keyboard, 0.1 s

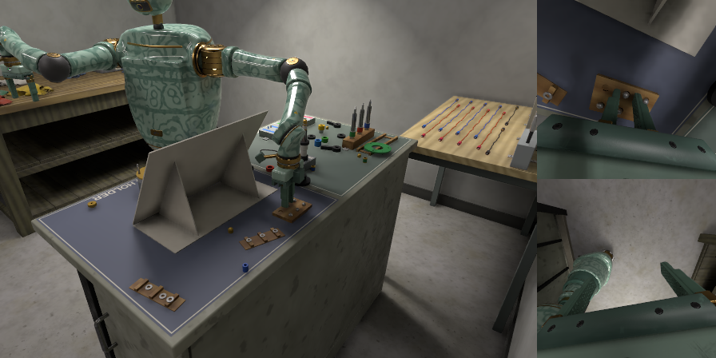R -954 354 1372, 0 100 0, -91 0 41, 110. L 56 549 905, 1 100 0, 51 -1 86, 22. Base. Camera 578, 0 46 89, 100 0 0

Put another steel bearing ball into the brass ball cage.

L> d1 f3 s1
